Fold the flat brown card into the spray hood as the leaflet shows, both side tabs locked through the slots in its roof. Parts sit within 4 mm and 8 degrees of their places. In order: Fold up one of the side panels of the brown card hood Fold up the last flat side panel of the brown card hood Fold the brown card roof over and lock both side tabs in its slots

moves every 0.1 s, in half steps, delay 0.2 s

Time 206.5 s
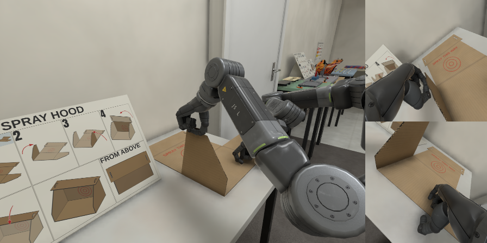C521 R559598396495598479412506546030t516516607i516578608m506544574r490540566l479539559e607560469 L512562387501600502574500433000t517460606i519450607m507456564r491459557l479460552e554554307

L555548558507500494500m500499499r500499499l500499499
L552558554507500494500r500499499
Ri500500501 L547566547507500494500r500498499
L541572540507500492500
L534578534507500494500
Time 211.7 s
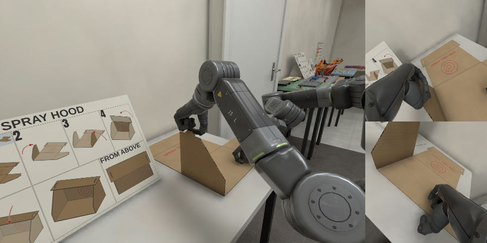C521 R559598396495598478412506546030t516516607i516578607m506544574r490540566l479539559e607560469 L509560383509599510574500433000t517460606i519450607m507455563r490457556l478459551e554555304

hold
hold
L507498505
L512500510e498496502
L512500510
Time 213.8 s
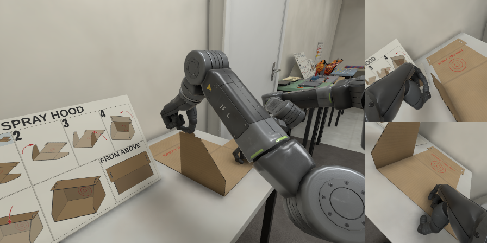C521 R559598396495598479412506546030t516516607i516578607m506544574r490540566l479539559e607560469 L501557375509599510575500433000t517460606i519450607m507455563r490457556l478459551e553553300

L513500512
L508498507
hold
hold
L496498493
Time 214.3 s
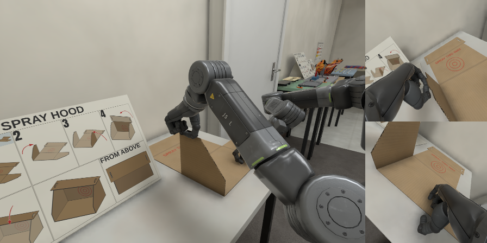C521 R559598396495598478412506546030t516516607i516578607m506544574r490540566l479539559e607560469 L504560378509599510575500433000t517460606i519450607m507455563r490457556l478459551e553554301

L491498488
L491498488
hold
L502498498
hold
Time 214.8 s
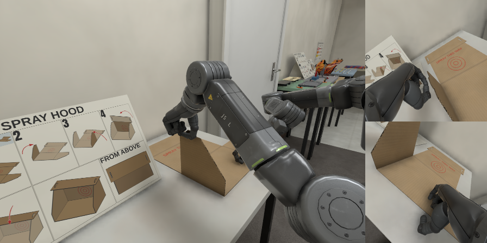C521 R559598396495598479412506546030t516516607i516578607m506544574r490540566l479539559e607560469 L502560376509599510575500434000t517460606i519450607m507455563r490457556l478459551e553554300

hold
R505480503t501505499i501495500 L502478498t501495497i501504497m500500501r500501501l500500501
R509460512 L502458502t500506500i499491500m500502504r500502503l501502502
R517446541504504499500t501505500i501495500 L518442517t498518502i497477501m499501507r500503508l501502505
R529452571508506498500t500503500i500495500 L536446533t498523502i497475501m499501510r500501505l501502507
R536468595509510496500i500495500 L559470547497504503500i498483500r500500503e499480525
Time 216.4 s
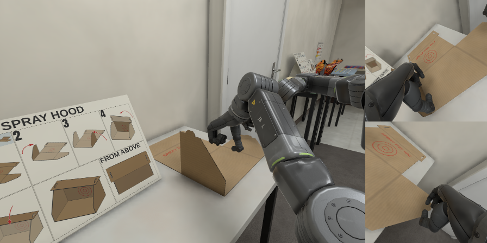C521 R579588452499600496423502563005t517531607i518558608m506543574r490540566l479539559e658540491 L535576379504600495567493426029t516484607i516423608m506456574r490459566l479461559e555560292

R507574543504504499500t500504500i500495500 L533582471e531560463
R497576515502502500500t500504500 L520568479e527550474
R494556501i500498499 L512548487
R497530497t500504499 L507524492
R499512496t500504500 L505510495
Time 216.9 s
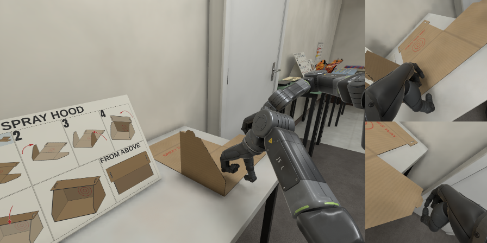C521 R581603463500600500425500567000t517537607i519552608m506543574r490540566l479539559e664540491 L542595373505600495567493426029t516484607i516423608m506456574r490459566l479461559e562572284

Rt500504500
R502498498t500504500
Rt501503498i501496498r500500499
Rt501509494i502490494m500500497r500500497l500501498
Rt502514490i503485490l500500497
Rt502516489i503485489m500500497r500500497l501500497
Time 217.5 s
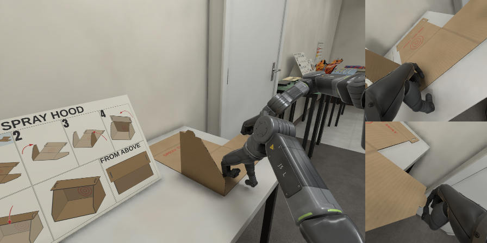C521 R581605463500600500425500567000t517541606i519552608m506543574r490540566l479539559e664541491 L543596373505600495567493426029t516484607i516423608m506456574r490459566l479461559e562573283

Rt503516489m500500497r500500497l501501498
R499496496m500500497r500500497l501501498
Rm500500497r500500497l500500498
Rm500500497r500500497l500500498
Rm500500497r500501497l500500498
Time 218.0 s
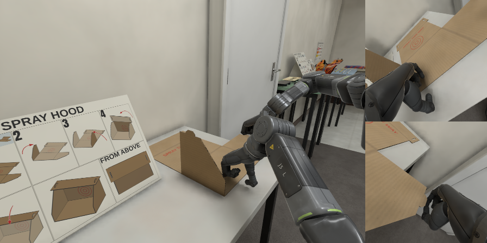C521 R580605463500600500425500567000t517541606i520551607m506544568r490540561l479540555e663541491 L543596373505600495567493426029t516484607i516423608m506456574r490459566l479461559e562573283

Rm500500497l500501498
Rr500501498
R499496494m500501498r500501499l500501499 L502502498
R491496486l500501499 L502510498
R486494481m500501499r499501499 L502514498
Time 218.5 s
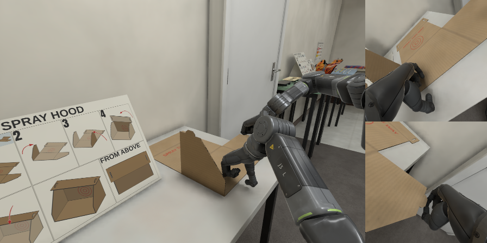C521 R580605463500600500425500567000t517541606i519551607m506544564r490541557l479541552e663541491 L543596373505600495567493426029t516484607i516423608m506456574r490459566l479461559e562573283

R486492483r499501499 L502512498
R491488488r500501499 L502508498
R496484493r500501499 Li499499501
R499476496
R500462498 Li499498502
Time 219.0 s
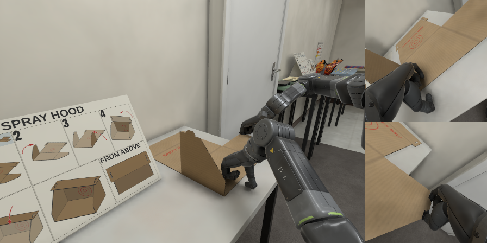C521 R578603460500600500426500567000t517541606i519551607m506545563r490542556l478542551e659543491 L542598373504600495567494426029t516484607i516424606m506456574r490459566l479461559e563574283

R499450496t502512492i502488492
R496438493t502510494i502491494r500501500 Li499497502
R491430488t502511493i502489493
R483422479i502490494
R475418470t502508495i502492495 Li499497502
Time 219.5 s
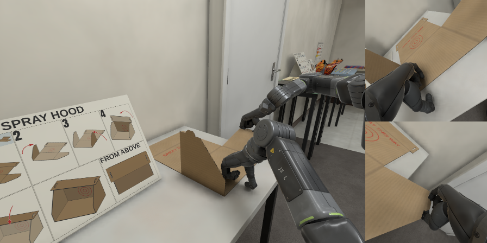C521 R577592459500600500426500567000t517541606i519551607m506545563r490543556l478542551e658541491 L543598373504600495567494426029t516484607i516423607m506456574r490459566l479461559e563574283

R468418464t502510494i502491494e429494495
R462424457t502512493i502489493e416492491 Li499496503
R457428450t503513492i503488492e404488483
R453438444t503515490i503486490
R448444439t503516489i503485489e400478470
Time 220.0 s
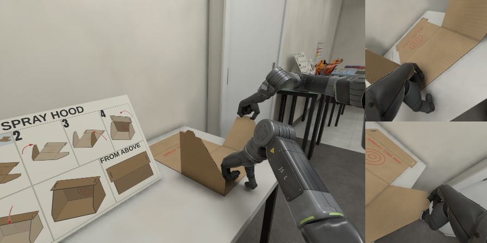C521 R569573451500600500426500567000t517541606i520551607m506545563r490543556l478542551e640540489 L543598373504600496567494426029t516484607i516423607m506456574r490459566l479461559e563574283

R445456434e407460467
R443464432e416442463 Li499495502
R440474431e426434460
R440484429e431430453
R438496431498500502500e434448449
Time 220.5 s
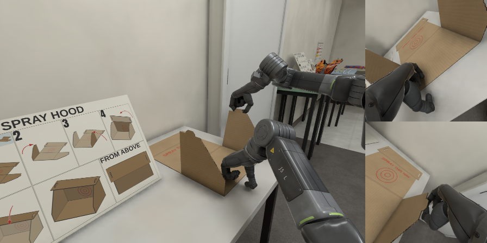C521 R556562435500600500425500567000t517541606i520550607m506545563r490543556l478542551e617529480 L543598373504600496567494426029t516484607i516423607m506456574r490459566l479461559e563574283

R440506431497500505500e439476452 Li499495503
R443518432495500505500e441500453
R443528434493500506500
R446540438493500506500
R449548441493500508500
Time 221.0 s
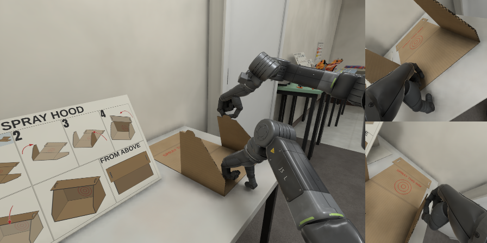C521 R540563418498600498426500567000t517541606i520550607m506545563r490543556l478542551e601523467 L543598373504600496567494426029t516484607i516423607m506456574r490459566l479461559e563574283

R454556446493500508500 Li499494502
R459566453493500508500
R465572460493500508500
R470578465495500507500
R478574474497500505500
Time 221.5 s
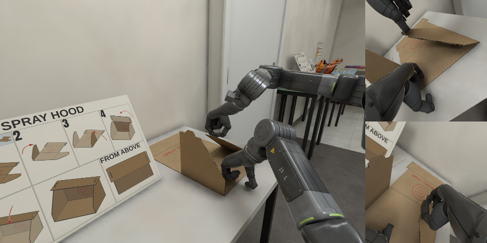C521 R528577404493599492426500567000t517541606i520550607m506545563r490543556l478542551e591531458 L543598373504600496567494426030t516484607i516422607m506456574r490459566l479461559e563574283

R486562483
R494540491
R499518496
hold
Li499495503
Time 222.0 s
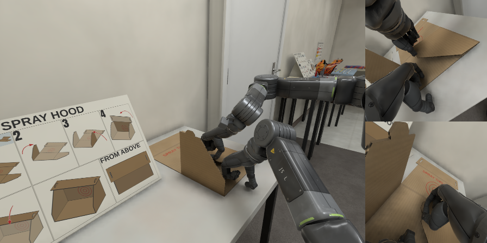C521 R523593399491599490426500567000t517541606i520550607m506545563r490543556l478542551e588539454 L543598373504600496567494426030t516484607i516422607m506456574r490459566l479461559e563574283

hold
hold
L502508498498500498500
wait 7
Li498494502
hold
hold
R500500500
R500496500
R505478505
R508456510
R516436519 Li499495503
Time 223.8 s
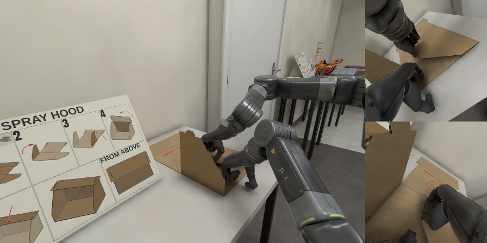C521 R523592399491599490426500567000t517541606i520550607m506545563r490543556l478542551e589538454 L543598373504600496567494426030t516484607i516422607m506456574r490459566l479461559e563574283

R523424524
R531422532
R535424538
R537428539
R534426536
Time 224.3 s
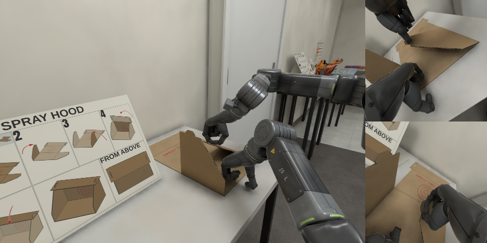C521 R529576405490599490426499567000t517541606i520550607m506545563r490543556l478542551e594529462 L543598373504600496567495426030t516484607i516422608m506456574r490459566l479461559e563574283

R527432529
R519442521
R515470515
R515492515
R521512522
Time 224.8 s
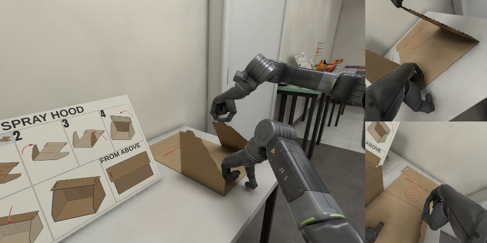C521 R535560413490599490426499567000t517541606i520550607m506545563r490543556l478542551e601522467 L543598373504600496567495426030t516484607i516422608m506456574r490459566l479461559e563574283

R527516529
R534506536
R537494539
R531488532
R523490524
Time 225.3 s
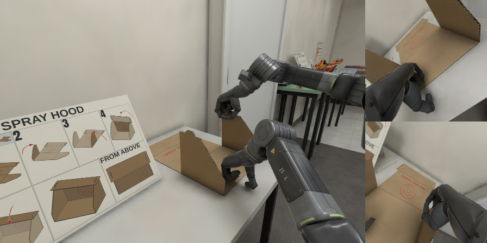C521 R542561420490599490426499567000t517541606i520550607m506545563r490543556l478542551e609524474 L543598373504600496567495426030t516484607i516422608m506456574r490459566l479461559e563574283

R516494517 L502508498
R513496514
R510496510 Li499495502
R508496507
hold
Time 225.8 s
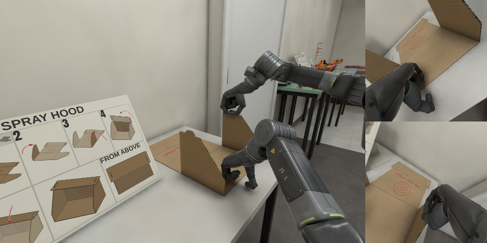C521 R547560425490599490426500567000t517541606i520550607m506545563r490543556l478542551e614524478 L543598373504600496567494426030t516484607i516422608m506456574r490459566l479461559e563574283

R502498498
R496500493
R491500488
R491500488
hold
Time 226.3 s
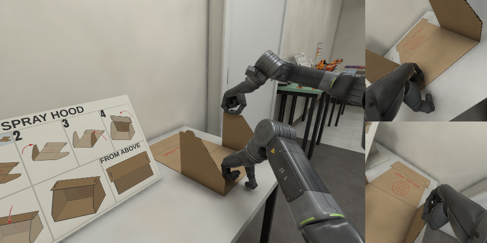C521 R547560425491599490426500567000t517541606i520550607m506545563r490543556l478542551e614524478 L543598373504600496567494426030t516484607i516422607m506456574r490459566l479461559e563574283

hold
hold
hold
R475494505501500494500 L502484498
R446490514503498485500t501507495i501495495m500500502r500499502l500499501 L502460500
R415488524504498479500t499491500i498513500m500499504r500499504l501499503 L497450507500504500500i500499501
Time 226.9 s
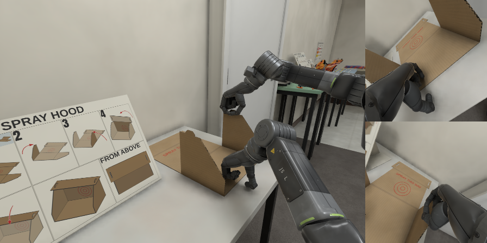C521 R545560424491599490426500567000t517541606i520550607m506545563r490543556l478542551e612524477 L543598373504600496567494426030t516484607i516422608m506456574r490459566l479461559e563574283

R403490533505498476500t498478501i497525501m500499509r500496507l501497506 L495458515500508500500i501504499
R397498546505500485500t497477502i497521501m500499505r500498507l501498507 L493476534502518502500i501504498
R402508558t499486501i498515500m500500506r500499505 L486488550505526503500
R410518568502500500500t499494500m500500504r500501503 L484498559505530503500i500501499
R413524572t500497500r500500502 L482498561505532503500
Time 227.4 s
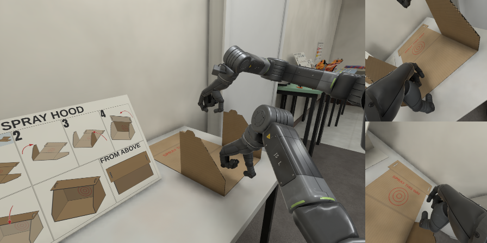C521 R523559433508599493426510566023t515520607i516573608m506543570r490540564l479539558e600522467 L541589378503600496560495420030t516484607i516421608m506456574r490459566l479461559e560570289

R417534571 L484498559505530503500
R420544568t501499500 L486500552507528503500
R430560564 L489504537505520503500
R436574556 L494512522502512502500
R449584548 L498518509502506502500
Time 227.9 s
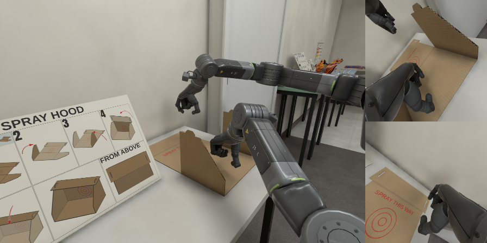C521 R502568451509599493426511566030t515516607i516578608m506544574r490540566l479539559e591527458 L536590393500600499538499407030t516484607i516422608m506456574r490459566l479461559e558568299

R459586539 L500524502
R471574529 L502528500
R481558516 L502528498
R490548508 L502528498
R495544505 L502524498
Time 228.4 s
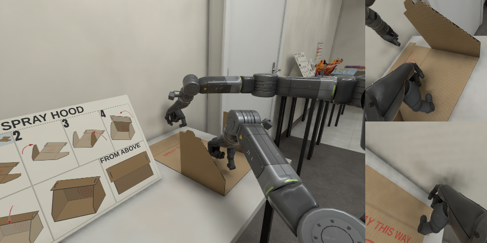C521 R490588461508599493426511566030t516516607i516578608m506544574r490540566l479539559e584537447 L536596395500600500534500406030t516484607i516422608m506456574r490459566l479461559e560572299

R498536502 L504516499
R500532500
R500522500 L502512498
R502510500
R502500500 Lt501501500
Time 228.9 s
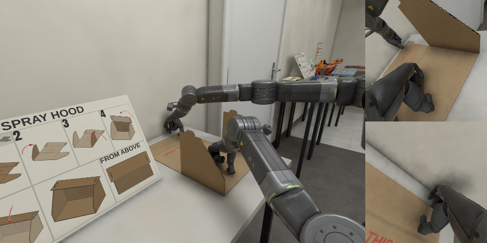C521 R489598462508600494426510566030t516516607i516578608m506544574r490540566l479539559e582542442 L536598395499600500534501406029t515483607i516422607m506456574r490459566l479461559e560573299

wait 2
Li500501501
hold
R505498495 Lt501502501
R510500488
R516500486
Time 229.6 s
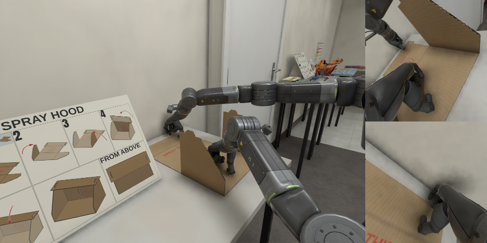C521 R489599462507600494426510566030t516516607i516578607m506544574r490540566l479539559e583542443 L536598395499600500534501406029t516484607i516422607m506456574r490459566l479461559e560573299

R516500486
R512500491i500499500
hold
R503498497 Lt501501500i500499500
R503494497i500495500
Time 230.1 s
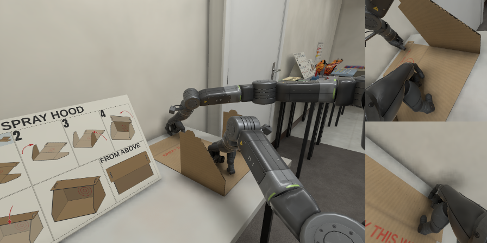C521 R491598460507600494426509566031t516516607i516581607m506544574r490540566l479539559e586542449 L535598395499600500534501406030t516484607i516423608m506456574r490459566l479461559e560573299

R503488497
R502482498i500494500
R501474496i501494499 Li499499501
R503468493i501494499
R505460493
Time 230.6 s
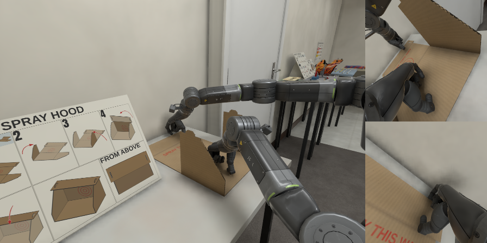C521 R491596460507600494426510566031t516516607i516580608m506544574r490540566l479539559e585540449 L535598395499600500534500406030t516484607i516423607m506456574r490459566l479461559e560573299

R506452491i501493499
R510446488i501493498
R512440487
R515434483
R520426477i501492498
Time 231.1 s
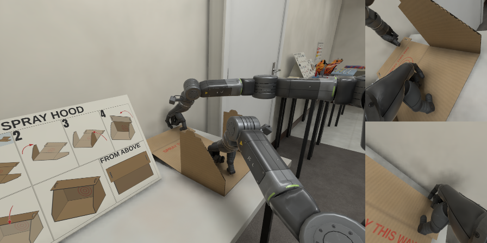C521 R492586459507600494426509566031t516516607i516580608m506544574r490540566l479539559e587535451 L535598395499600500534500406030t516484607i516423607m506456574r490459566l479461559e560573299

R527422472i501492498 Li499498501
R532418467
R537420462i501492497
R540422457
R540434459i501492498
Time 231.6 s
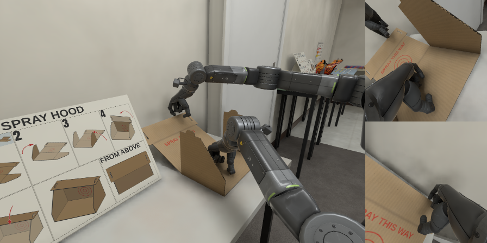C521 R498567455507600494426509567030t516516607i516579608m506544574r490540566l479539559e591525457 L536598395499600500534501406030t516484607i516423608m506456574r490459566l479461559e560573299

R537448462
R527466472
R515482483i500500501
Ri499505502 Lt500501500
Ri499506502
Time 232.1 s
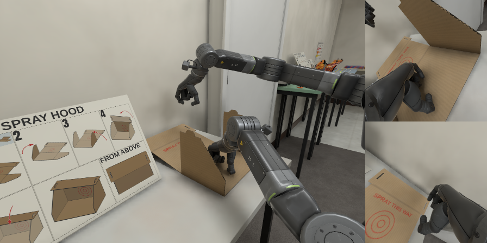C521 R506554447507600494426509566026t516516607i517571605m506544574r490540566l479539559e594520459 L536598395499600500534501406030t516484607i516422608m506456574r490459566l479461559e560573299

hold
Li499498500
hold
R498500500
R490510510
R476526521 Lt500501501
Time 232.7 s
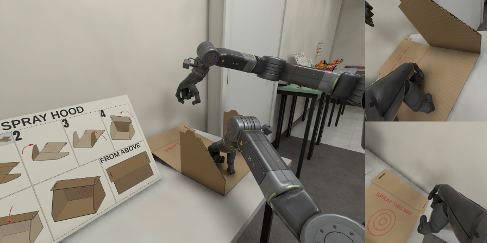C521 R506554447507600494426510566029t516516607i516577608m506544574r490540566l479539559e594520459 L536598395499600500534501406030t516484607i516422607m506456574r490459566l479461559e560573299

R464542534
R456552542
R454562544500502502500 Li499499501
R457570540
R464578532 Li499500501
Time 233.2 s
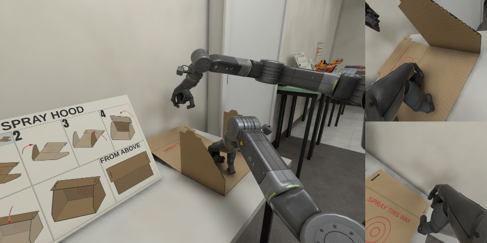C521 R498563454508599494426510566030t516516607i516577608m506544574r490540566l479539559e589525454 L536598395499600500534500406030t516484607i516421607m506456574r490459566l479461559e560573299

R471582527
R479580519 Li500500501
R486574513500500500500
R495562503498500498500
R502552498495500497500
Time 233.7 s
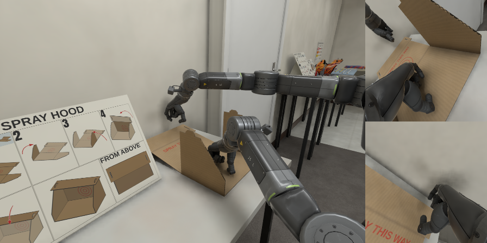C521 R490583461507599493426510567030t516516607i516577608m506544574r490540566l479539559e584535446 L536598395499600500534501406030t516484607i516422608m506456574r490459566l479461559e560573299

R503540497495500495500
R500530500 Lt500501500
R502518498 Li500500501
R507508494
R510500492500500500500
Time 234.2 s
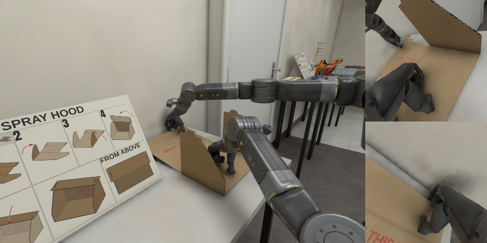C521 R490595462511599490426515566029t516516607i516577608m506544574r490540566l479539559e581540440 L536598395499600501534501406030t516484607i516422608m506456574r490459566l479461559e560573299

R512498491
R509490494
R505482495
R503472495t500502500i500496499m500500499r500500499l500500499
R505462495t500504500i500495499m500500497r500500497l500500497 Lt501500500i499500500
